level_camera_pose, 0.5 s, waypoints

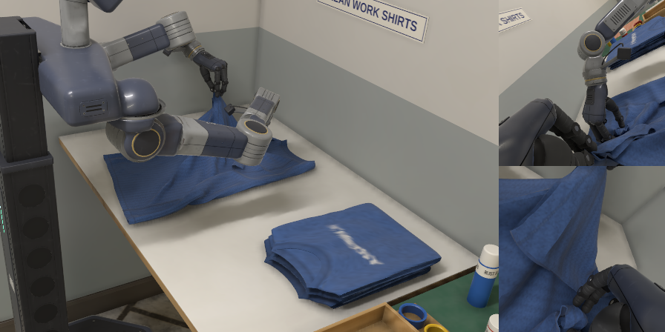R 61 858 1720, 0 100 1, -14 -1 99, 27, tips 15 26 125, 23 68 125, 6 68 126, -10 41 66, -22 39 60. L -52 715 1813, 30 94 -18, -80 35 49, 0, tips 15 -40 125, 25 -48 125, 6 -49 126, -10 -43 56, -22 -42 51. Base. Camera 1692, 3 47 88, 100 -7 0
R515715680500600501486499599027t500500500i500500500m500500500r500500500l500500500 L487679703530594482420535549000t500500500i500500500m500500500r500500500l500500500 B500500500

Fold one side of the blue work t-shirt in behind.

R516705678499600506489494599027m500501500l501500500 L486679703t506459477i491519491m497520486r499500500l501501501
